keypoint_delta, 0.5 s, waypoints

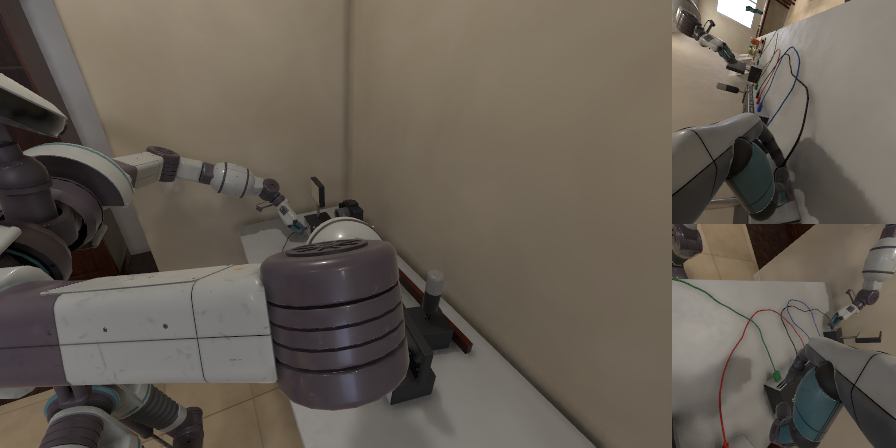R 56 629 672, 61 78 12, -59 35 73, 19, tips 24 31 133, 26 86 135, 8 54 93. L -169 775 1236, 53 81 24, -42 1 91, 0, tips 26 -47 132, 27 -67 135, 9 -53 90. Base. Camera 805, 0 51 86, 100 1 0

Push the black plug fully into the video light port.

R501501500503498497497501504t500500500i500500500m500500500 L506500502500500501500500501t502483491i504516490m500500494 B500500500
